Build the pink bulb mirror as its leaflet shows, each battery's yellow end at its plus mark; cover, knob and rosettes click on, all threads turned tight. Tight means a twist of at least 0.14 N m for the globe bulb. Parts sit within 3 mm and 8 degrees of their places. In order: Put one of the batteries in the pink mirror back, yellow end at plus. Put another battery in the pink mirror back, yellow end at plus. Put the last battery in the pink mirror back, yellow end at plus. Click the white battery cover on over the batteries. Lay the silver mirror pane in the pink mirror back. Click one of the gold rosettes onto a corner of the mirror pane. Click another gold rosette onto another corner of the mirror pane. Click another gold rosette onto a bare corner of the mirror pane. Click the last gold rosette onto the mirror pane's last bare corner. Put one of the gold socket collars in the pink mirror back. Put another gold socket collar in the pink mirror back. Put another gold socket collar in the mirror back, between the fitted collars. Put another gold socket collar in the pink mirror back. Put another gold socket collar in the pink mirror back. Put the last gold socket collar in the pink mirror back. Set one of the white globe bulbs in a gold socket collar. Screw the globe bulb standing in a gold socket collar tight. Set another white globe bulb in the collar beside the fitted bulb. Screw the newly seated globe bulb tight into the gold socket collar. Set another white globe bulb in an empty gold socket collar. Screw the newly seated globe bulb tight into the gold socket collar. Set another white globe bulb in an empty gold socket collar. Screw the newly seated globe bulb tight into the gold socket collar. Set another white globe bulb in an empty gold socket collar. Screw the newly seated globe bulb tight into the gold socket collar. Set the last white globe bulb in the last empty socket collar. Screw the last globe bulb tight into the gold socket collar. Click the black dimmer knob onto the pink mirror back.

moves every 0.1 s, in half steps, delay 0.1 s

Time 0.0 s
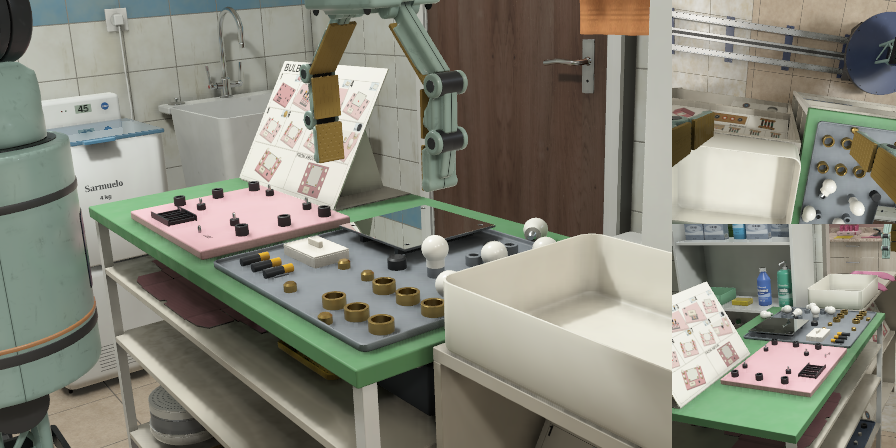C516 R509550454500600500446500584176e450371493

hold
B500502500
B500506500
B500513500
B500520500
B500527500
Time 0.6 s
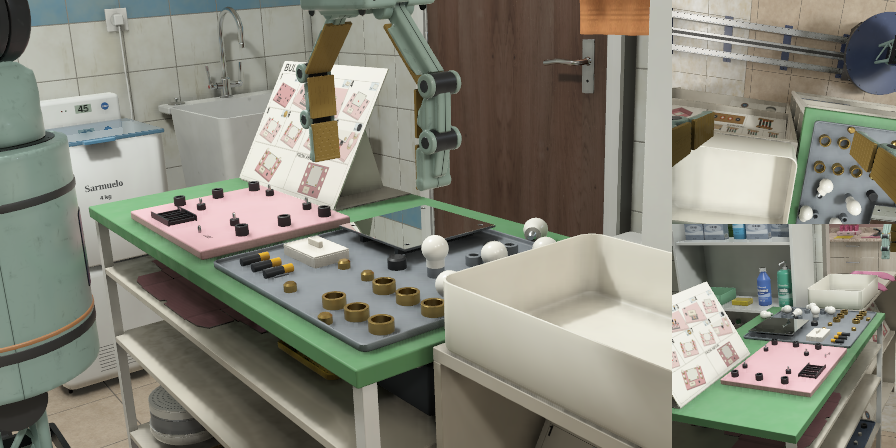C516 R507550457500600500446499584176e447372496

B500534500
B500540500
B500545500
B500550500
B500554499
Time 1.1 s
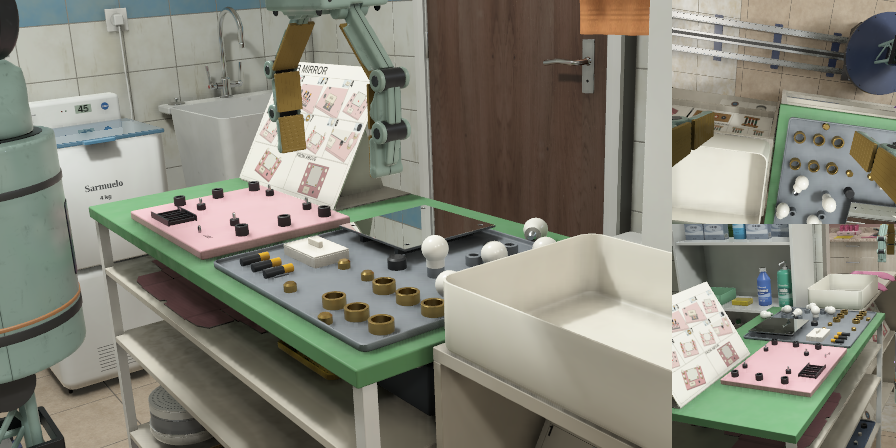C516 R497550473500600500446500584176e438372510

B500559499
B500563500
B500565500
B500567500
B500569500
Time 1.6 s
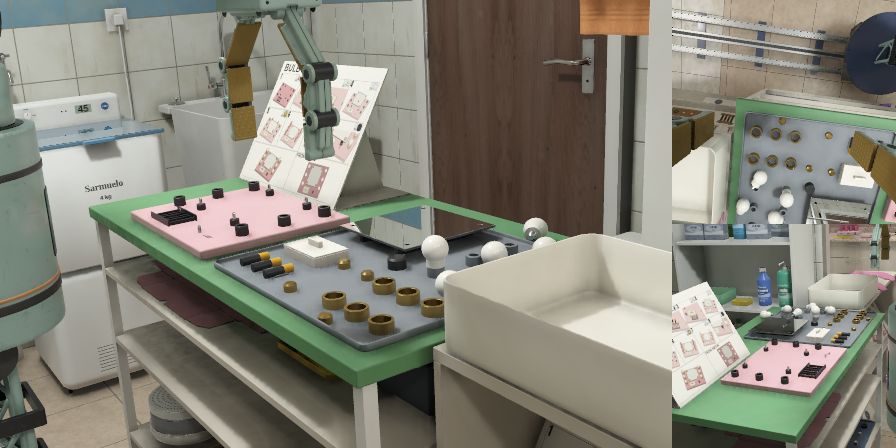C516 R477550503500600500446500584176e418372542

B500571500
B500571500
B500571500
B500570499
B500569499
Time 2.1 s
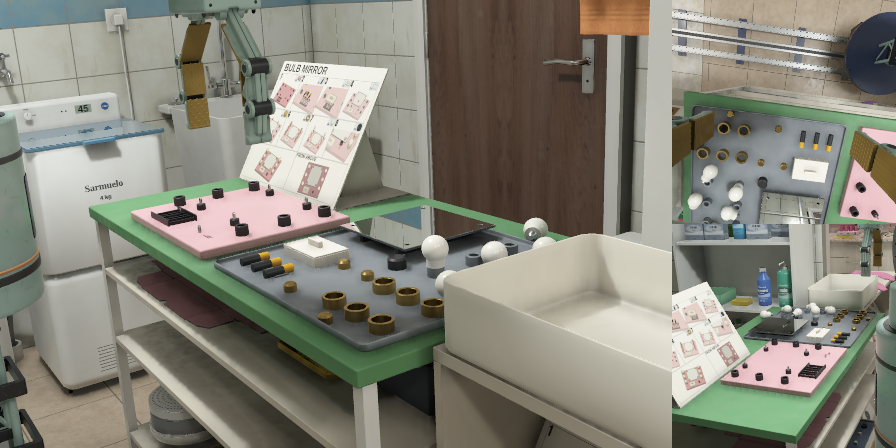C516 R457550535500600500446500584176e398372574

B500566500
B499564500
B499560500
B500556500
B500551500
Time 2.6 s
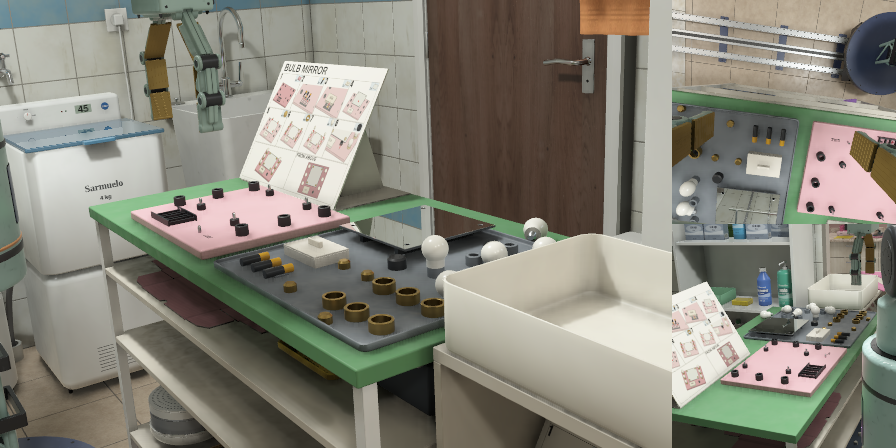C516 R439550562500600500446500584176e380371601

B500547500
B500541500
B500535500
B500529500
B500523499
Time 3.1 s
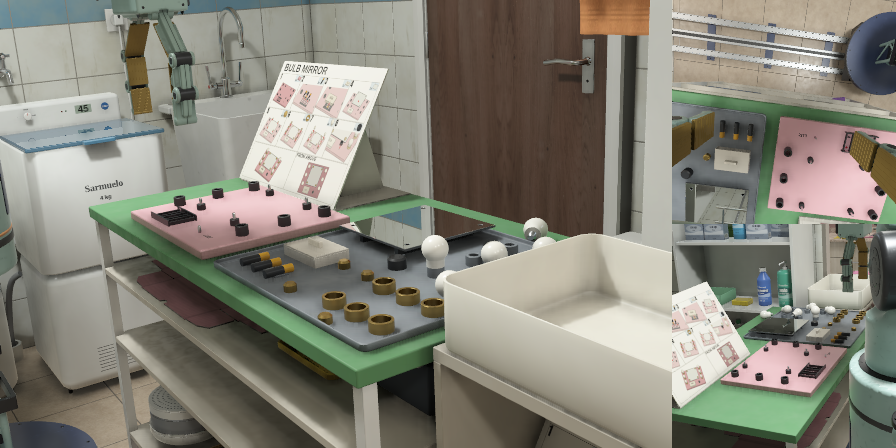C516 R429550578500600500446500584176e370371616

B500516500
B500509500
hold
hold
hold
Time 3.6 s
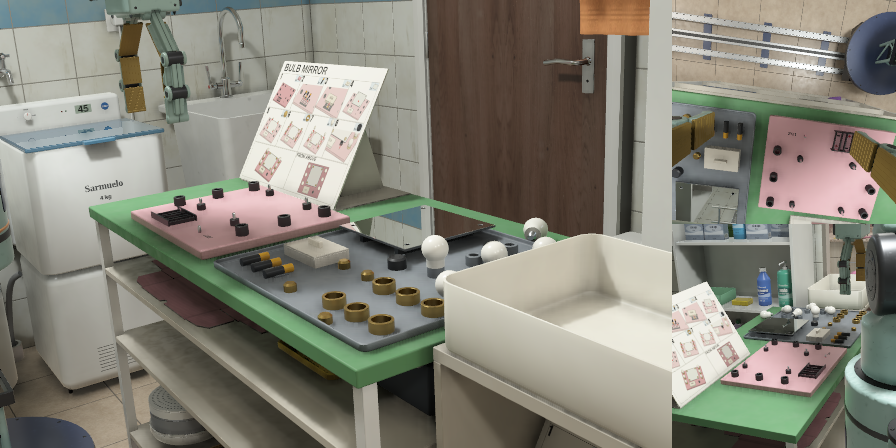C516 R426550583500600500447500584176e366371622

hold
hold
R518494499500500500460
R538486497500500500460
R562478496500500500460
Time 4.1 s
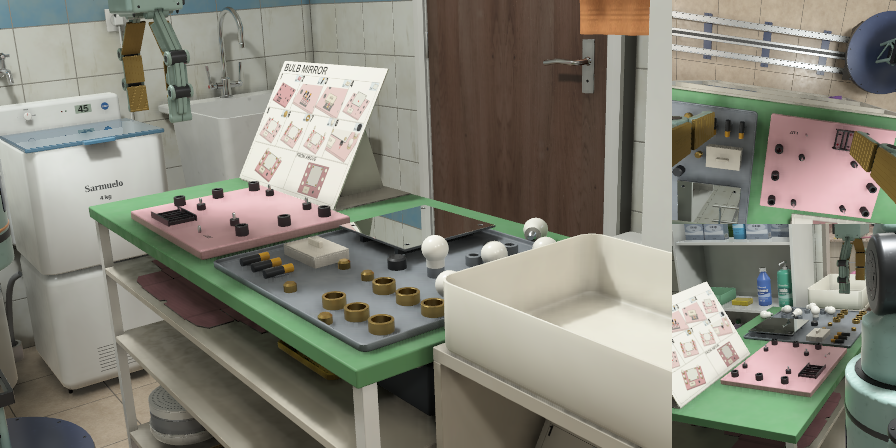C516 R429549583500600500447500585166e367372623

R580472495500500500460
R595468494500500500460
R602466492500500500460
R606464492500498498460
R604464492499498496460
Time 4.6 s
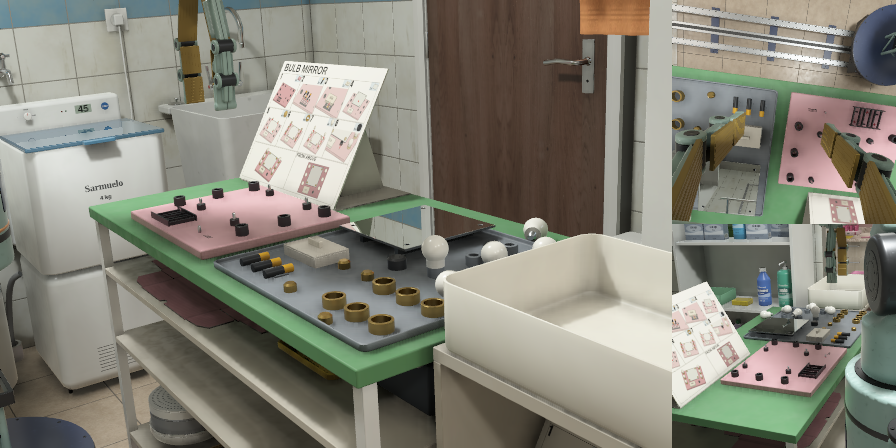C516 R454540581498600500446499584094e377378624

R592468492499500496460
R572476494499500496460
R548486495499500496463
R528492497
R512496500
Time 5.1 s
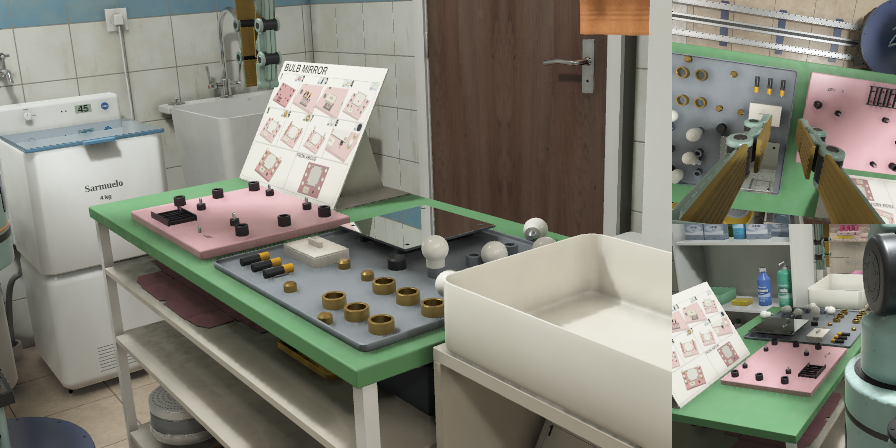C516 R470534579499600500446499584029e384383624

hold
R500500500
hold
hold
hold
R500502500
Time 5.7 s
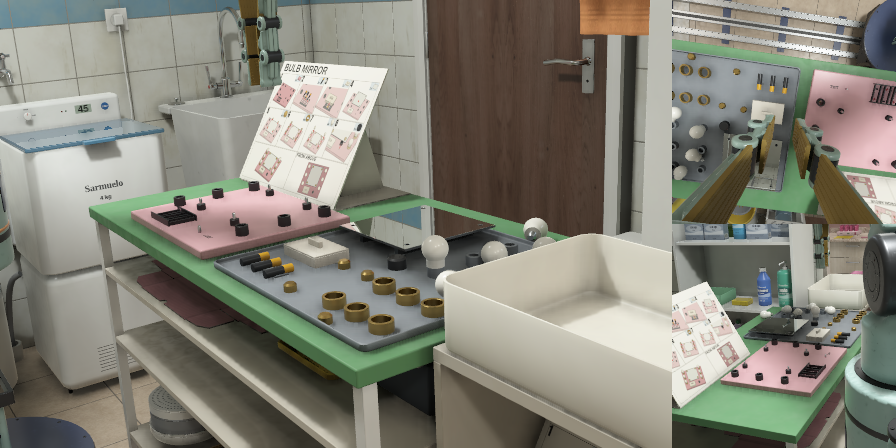C516 R471534579500600500446500584028e384383624

R500510500e500512500
R500522500e500524500
R500536500e500536500
R500544500e502542500
R500554500e504548499
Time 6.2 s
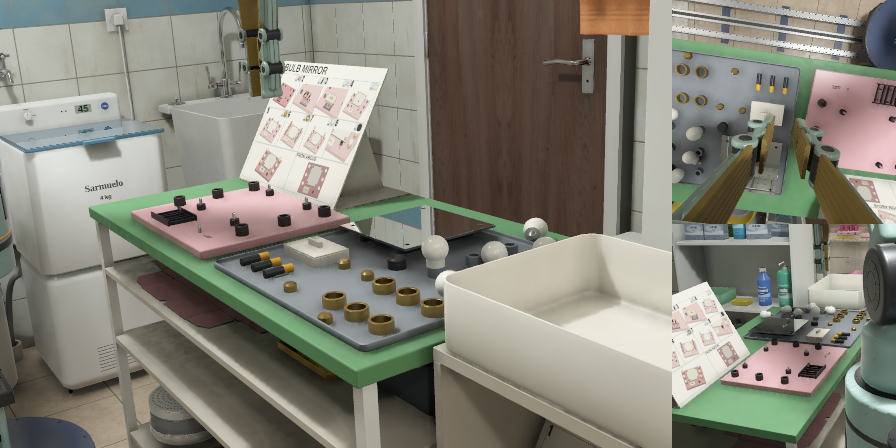C516 R471540579500600500446500584028e384387624

R500554500e504548499
R500548500e502546500
R500542500e500542500
R500538500e498540500
R500540500e500542500
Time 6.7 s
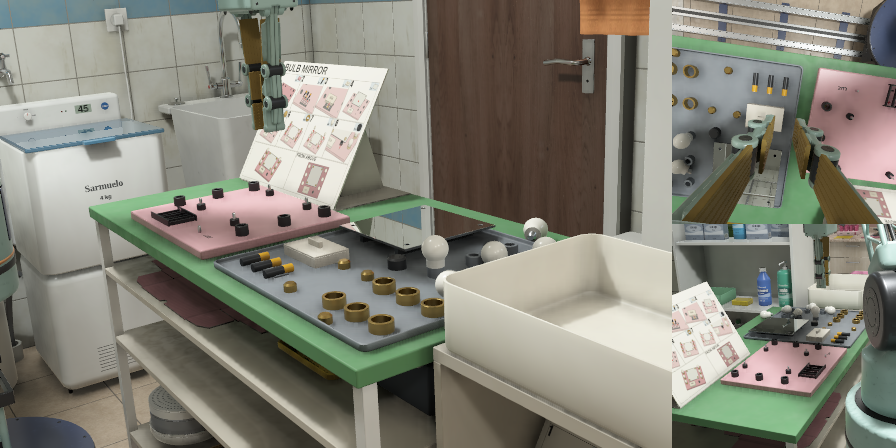C516 R471553579500600500446500584028e385399624

R500542500e500544500
R502544500e500544500
R500544500e500544500
R500542500e500544500
R500544500e500544500
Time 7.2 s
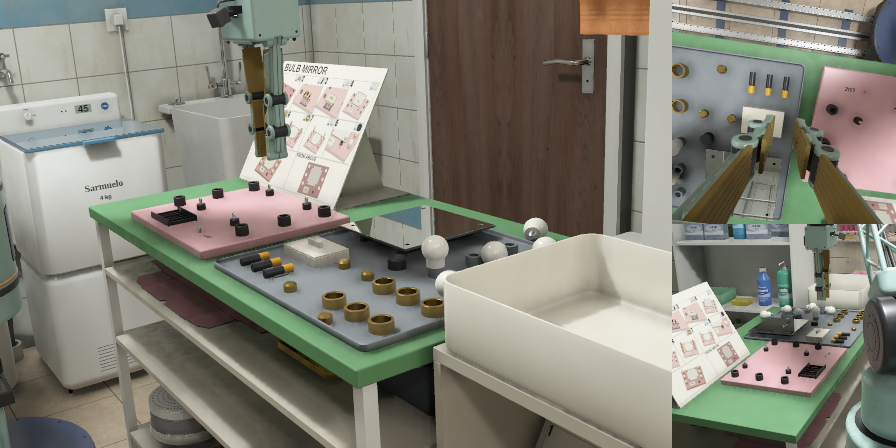C516 R471564579500600500446500584028e385411624

R500544500e500544500
R500544500e500544500
R500542500e500544500
R500542500e500544500
R500536500e498542502
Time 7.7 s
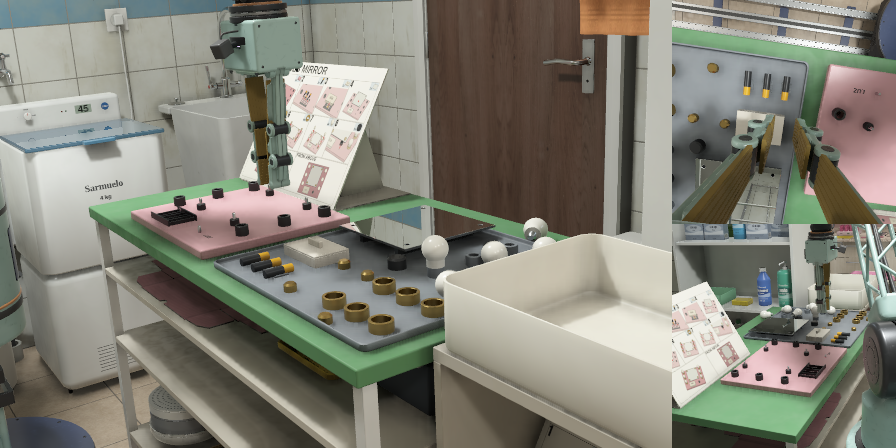C516 R471575579500600500446500584028e385422624

R500526500e496534503
R500514500e496518503
hold
hold
hold
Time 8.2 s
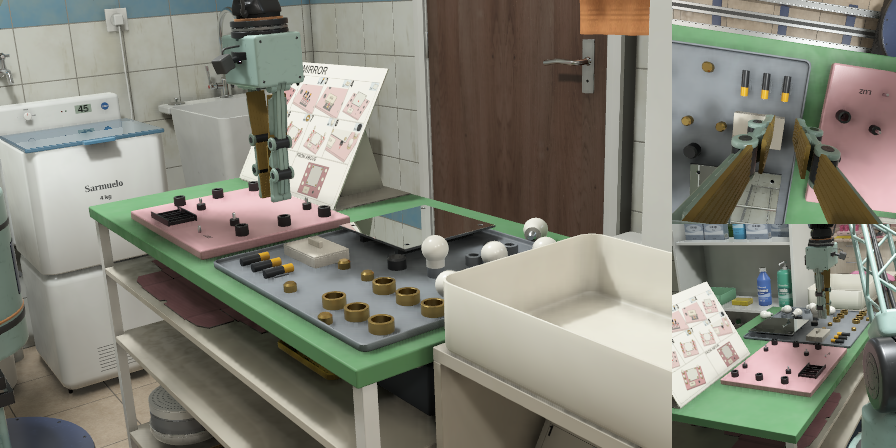C516 R471580579500600500446500584028e384429624

hold
R498502500
R493510495
R484518489500502500500
R474532481500504500500
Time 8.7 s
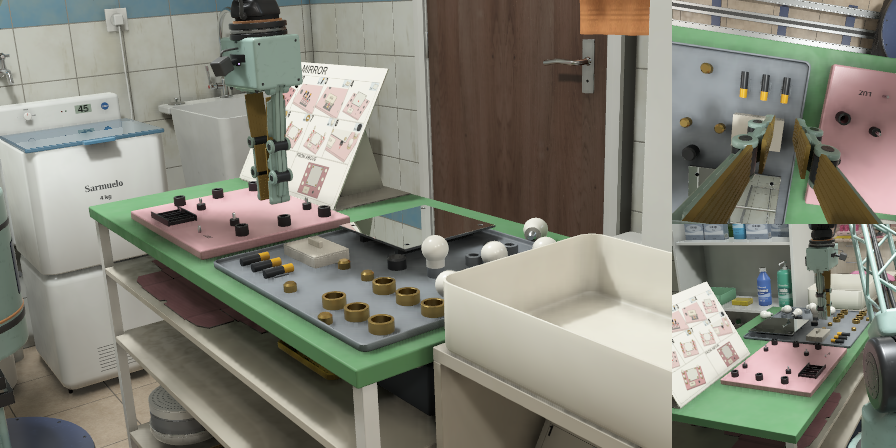C516 R469582578500600500447500585028e384429623

R466540474500506500500
R462548473500506500500
R466548474500506500500
R479544484
R491538494
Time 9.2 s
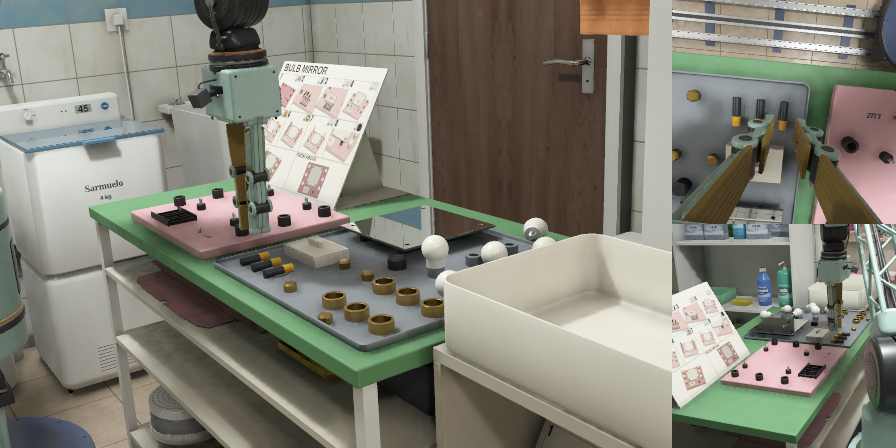C516 R462592572500600500451500587028e384431618

R498524500
R500510500
R500502500
hold
hold
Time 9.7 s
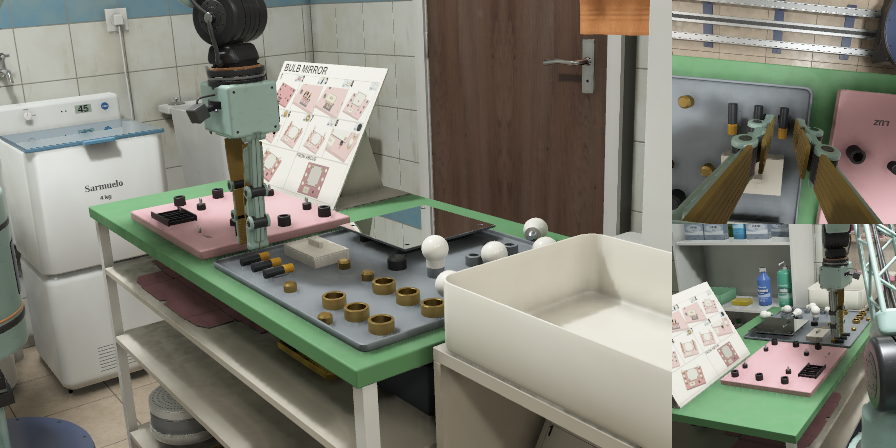C516 R461597572500600500451500587028e385433617

hold
R502510500500496500500
R502520500500494500500
R502528500500494500500
R500526500500496500500
R500522500
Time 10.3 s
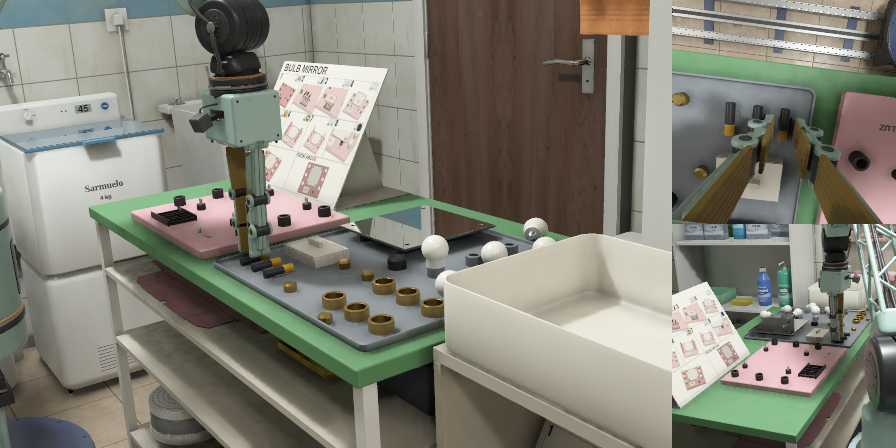C516 R461601572500600500447500585028e387435616

R500514500
hold
hold
R500500500500500498479
hold
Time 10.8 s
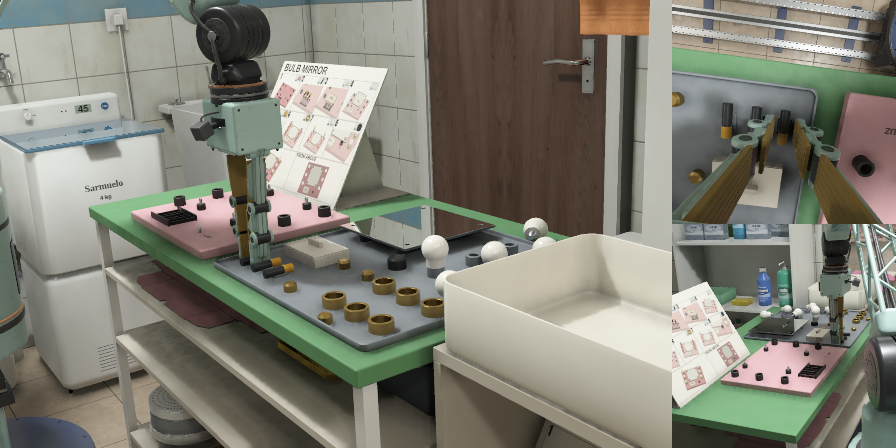C516 R461603572500600500447500585028e388437615

hold
hold
hold
hold
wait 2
R500482500
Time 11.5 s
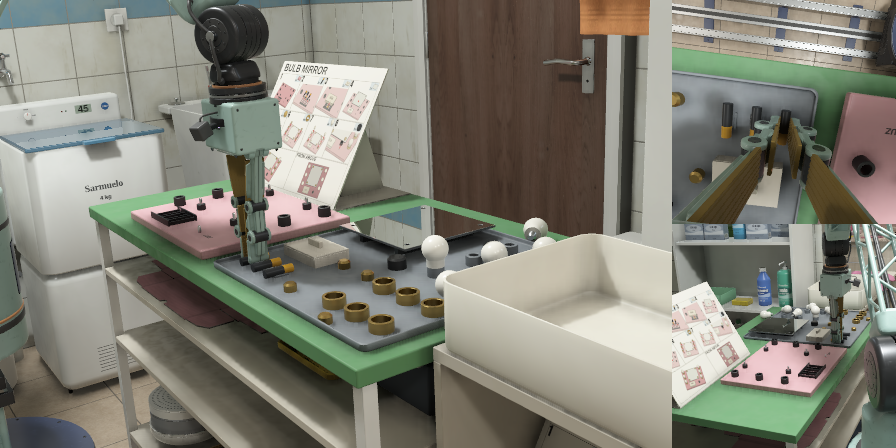C516 R461603572500600500447500585013e388436615

R498460500
R495436507
R487430519500500502500
R466444547
R447470573
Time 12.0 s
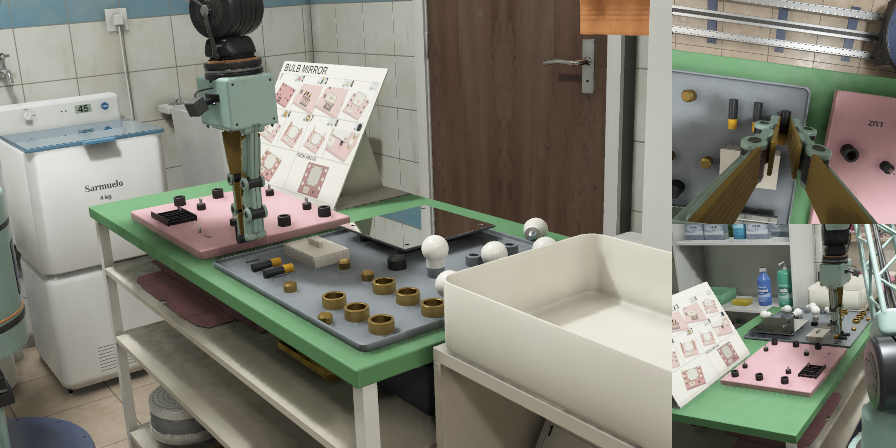C516 R460592574501600500447501585013e382430619

R436492590
R433498595
R432500593
R434500592
R434500592
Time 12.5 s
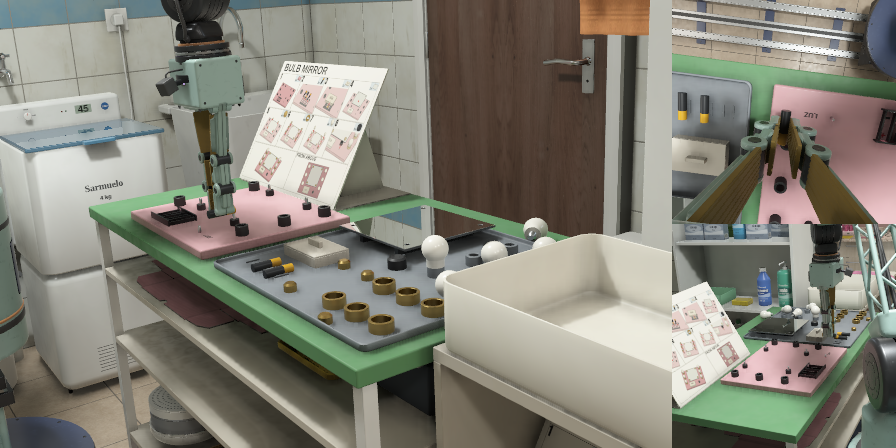C516 R445588596502600498447502585013e371417633

R434500592
R432500593
R432500593
R434500592
R434500592
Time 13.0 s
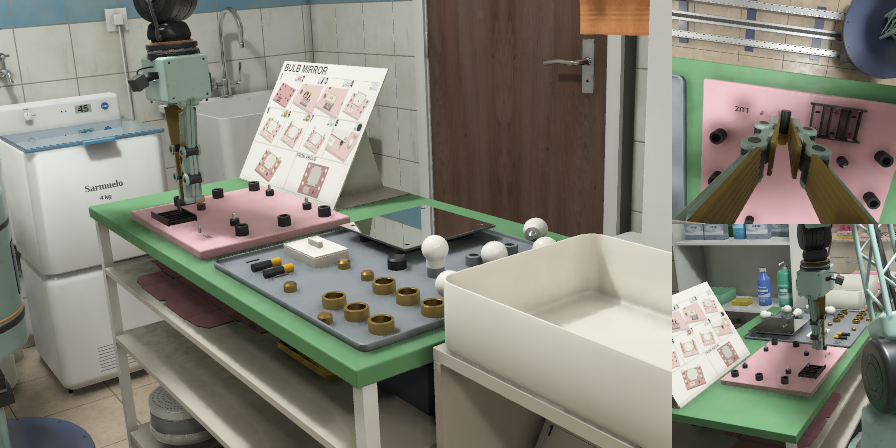C516 R426588623501600498447502585013e359407649

R438504588
R444510578
R465524550
R484536521
R497532505
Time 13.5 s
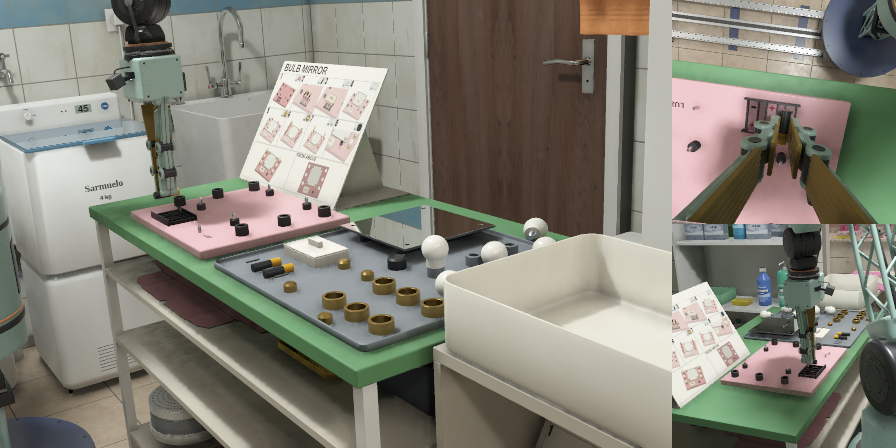C516 R413592641501600498447502585013e357405656

R500518500
hold
hold
hold
R498502502505500493500
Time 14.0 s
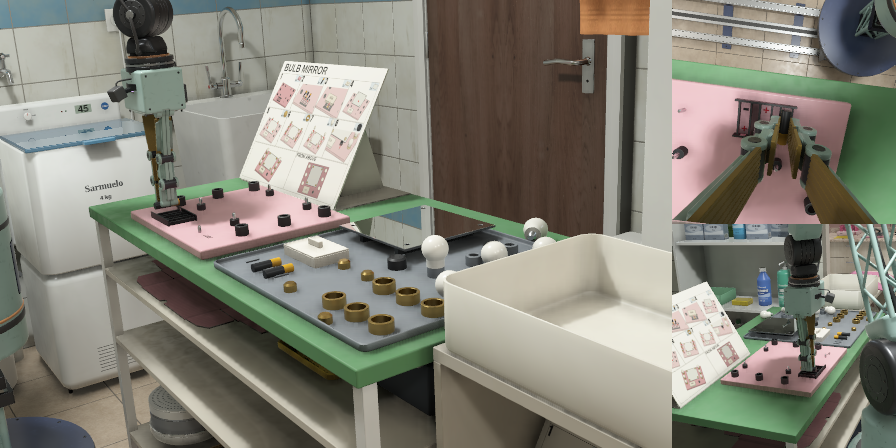C516 R413595641500600500447500585013e359406655

R498504502508500486500
R498504500509500484500
R498506498509500486500
R497506494
R497504496
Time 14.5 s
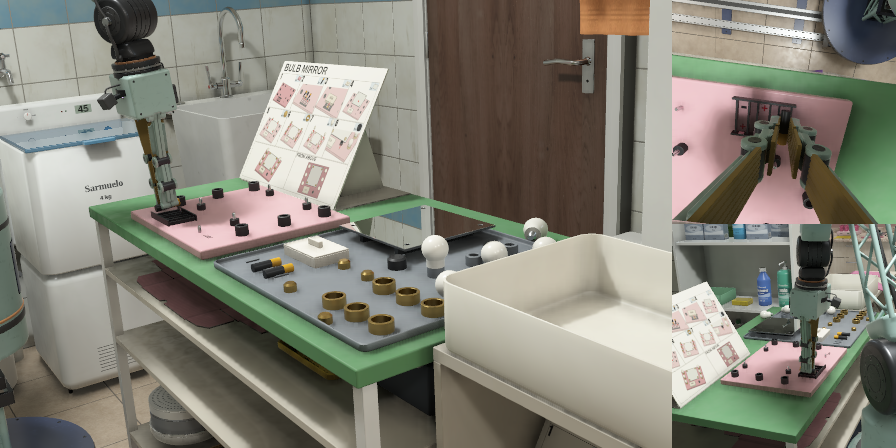C516 R412596642509599505447500585013e356405652

R498506500497500507500
R500508502492500512500
R503512504489500516500
R504510501489500514500
hold
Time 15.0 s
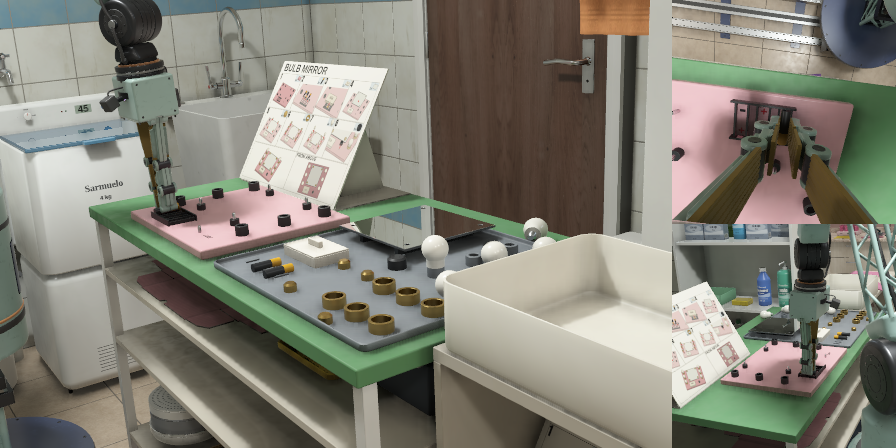C516 R412598642504600503447499585013e360407653

R500502498
hold
R500500500
R500498500500500500510
R500500500500500500506
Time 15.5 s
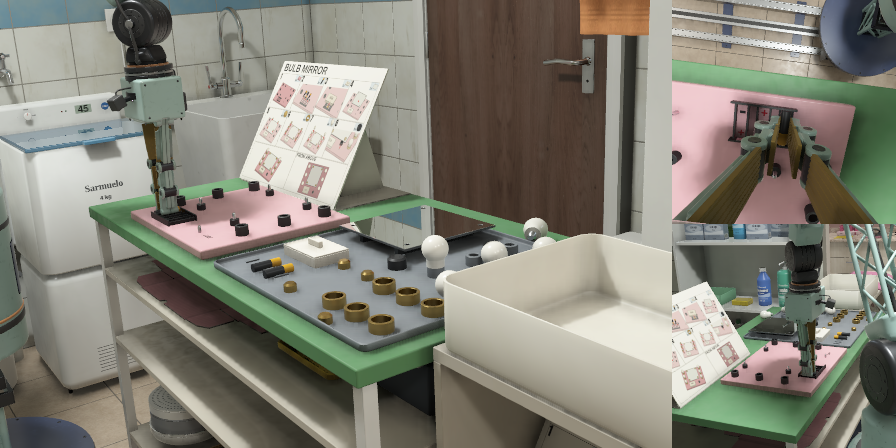C516 R412599641500600500447500585013e362408654

hold
hold
hold
hold
R500482500
R504464497500500500509
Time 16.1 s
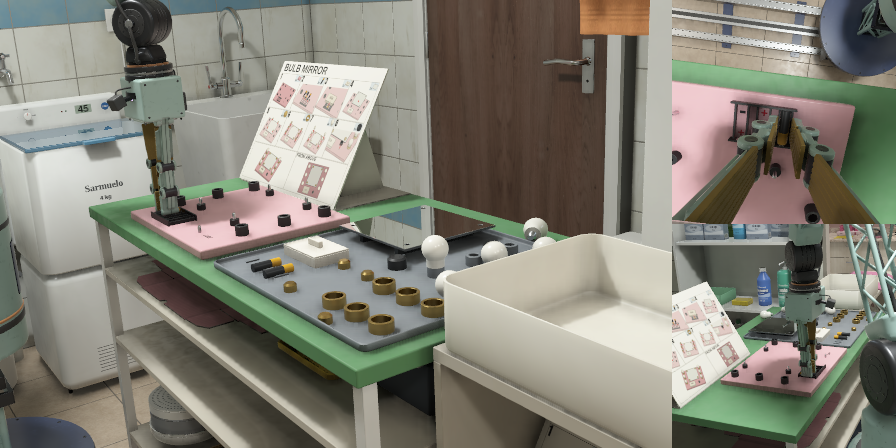C516 R412599641500600500447500585019e361407655

R513454481
R527460462
R545476436500502502500
R558490420
R564502412
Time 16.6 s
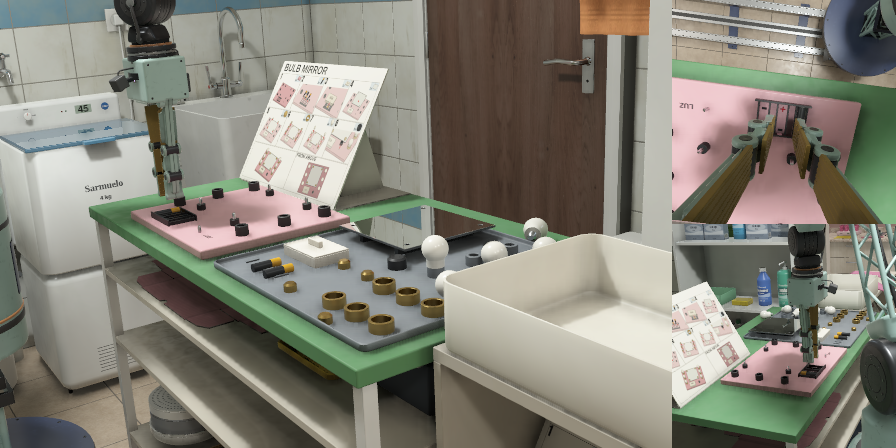C516 R417589634501600500447500585028e357405652

R560502411
R562502411498502498500
R562502411
R562502411496502499500
R562502412
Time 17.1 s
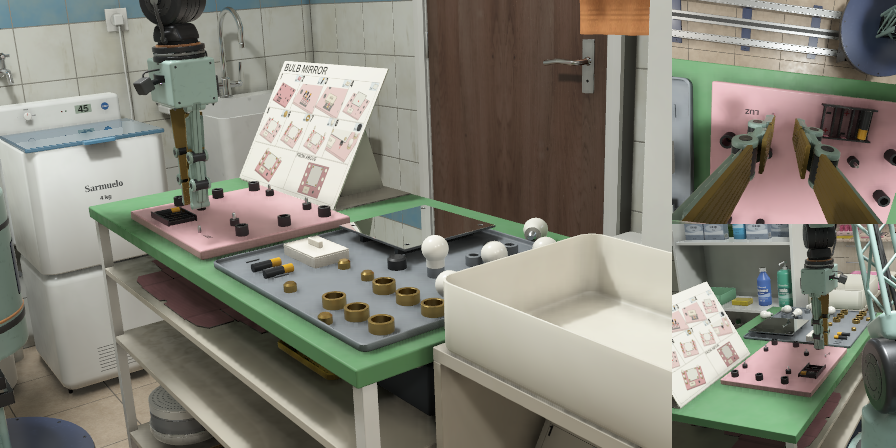C516 R434589611499600502449498586028e366413639

R562502412
R564502410495502497500
R564502410
R562502411
R562502411
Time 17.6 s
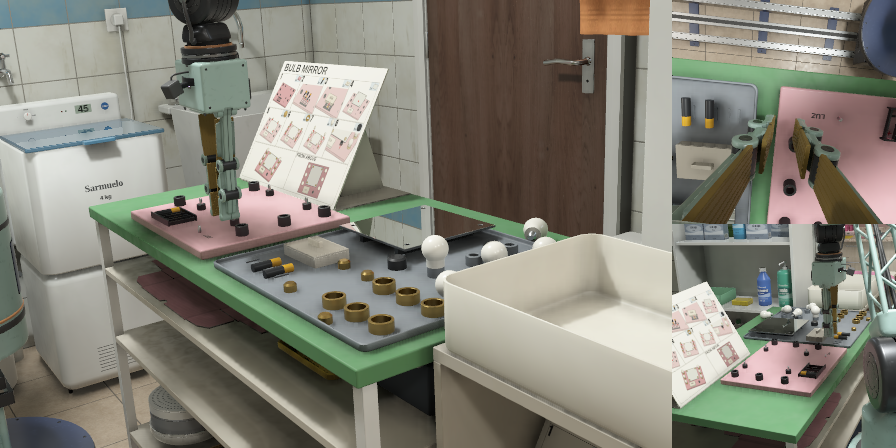C516 R451589586499600502450498586028e378424624

R562504412
R560510419497502496500
R551516427
R532532455
R513542483
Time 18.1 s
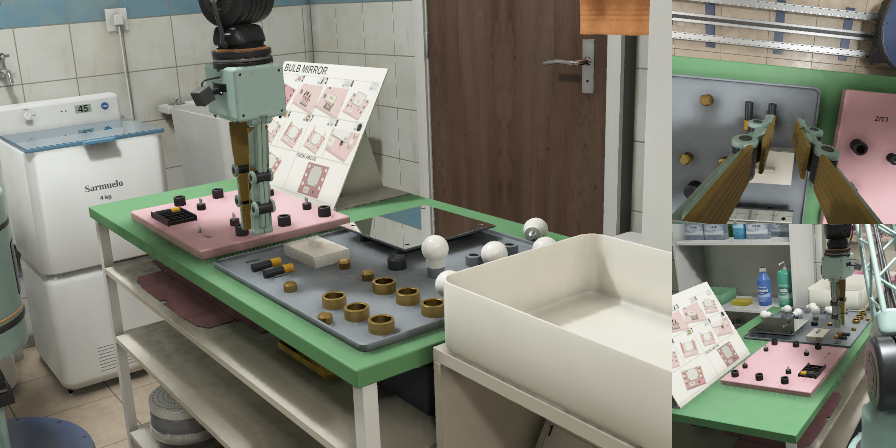C516 R466591565499600502450498587028e387437612

R502534498
R498516500
hold
hold
hold
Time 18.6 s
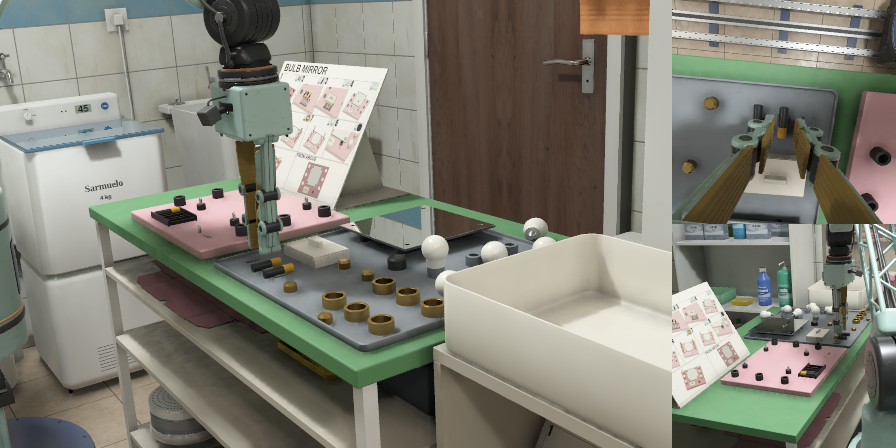C516 R466597564500600500450500587028e388438612

R502510498498498500500
R502520498498494500500
R502530500500494500500
R500528500500496500500
R502522500500498500500
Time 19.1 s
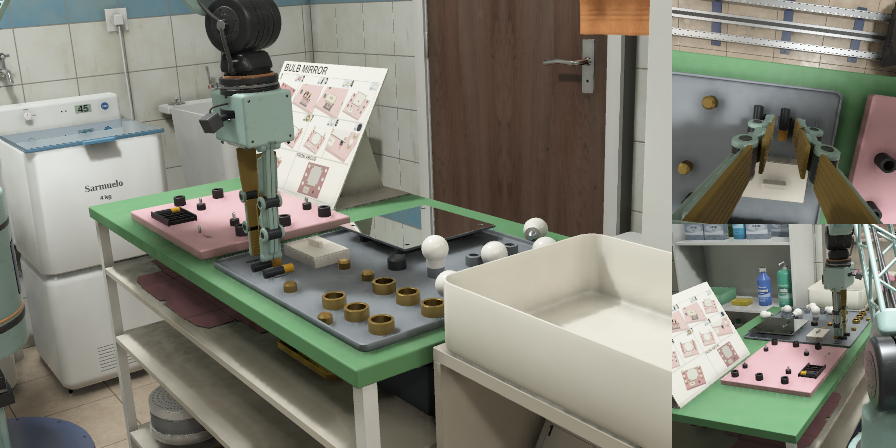C516 R467600564500600500448500585028e390440611

R502512500
hold
hold
R498500500500500500479
hold
hold
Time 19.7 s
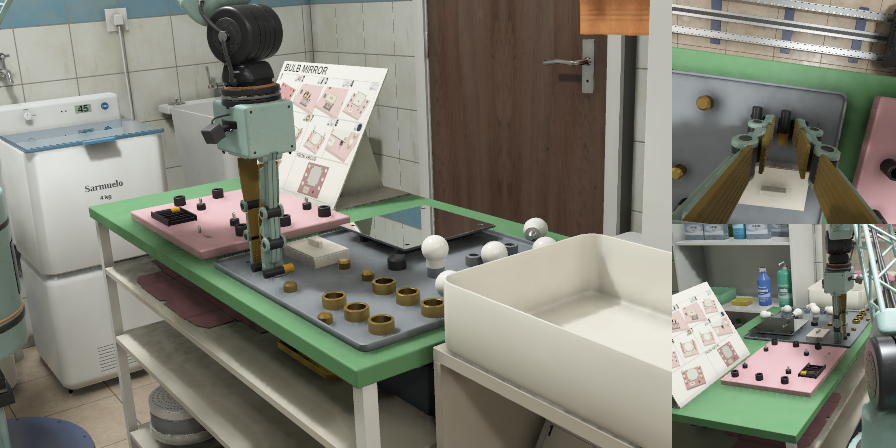C516 R467603564500600500447500585028e391441610

hold
hold
hold
hold
hold
R500482500
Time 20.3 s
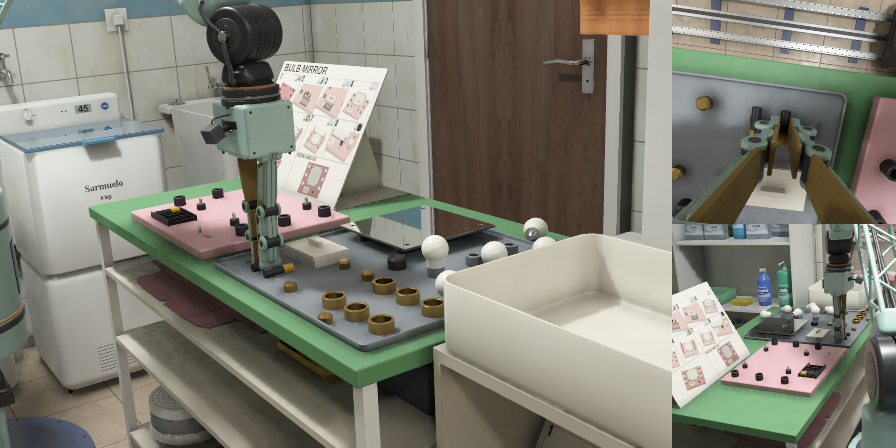C516 R467604564500600500447500585013e391441610

R500460500
R497436505500504500500
R492430512500514500500
R479446529500536502500
R468470545502558502500
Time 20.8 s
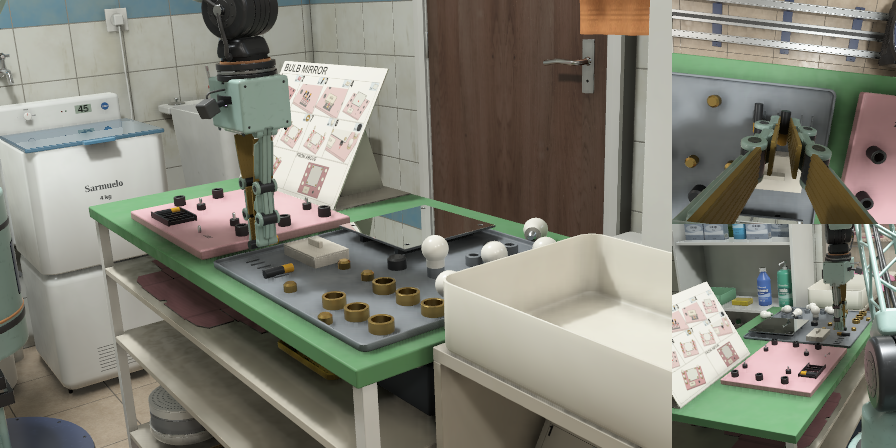C516 R466592565501600499451501587013e386435614

R462494556502568502500
R460498557502570502500
R458500557502570502500
R458500555502570502500
R460498557502570502500
